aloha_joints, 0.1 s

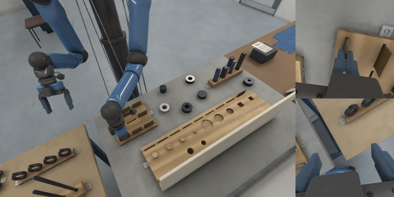R joints 11 -12 142 6 -100 -9, 416 -261 205, 50 0 -87, 0 -100 0, 94. L joints -25 24 72 0 -97 -45, 535 1 48, 0 0 -100, -94 -34 0, 3. Torso joints 781. Base. Camera 886 148 760, -62 0 -79, 15 98 -11
[-0.442, 0.426, 1.264, -0.002, -1.689, -0.780, 0.03, 0.200, -0.207, 2.476, 0.101, -1.753, -0.155, 1.00, 0.781, 0.000, 0.000, 0.000]

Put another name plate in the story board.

[-0.440, 0.428, 1.278, -0.002, -1.704, -0.782, 0.00, 0.200, -0.208, 2.476, 0.101, -1.753, -0.155, 1.00, 0.781, 0.000, 0.000, 0.000]
